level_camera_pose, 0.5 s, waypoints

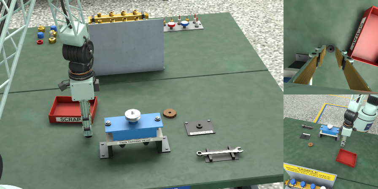R -244 1091 1379, 0 100 0, -10 0 99, 40. Base. Camera 1137, -2 57 82, 100 3 0
R439773595500600500490500599040 B500500500

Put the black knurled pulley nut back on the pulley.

R439778595500600500490500599040
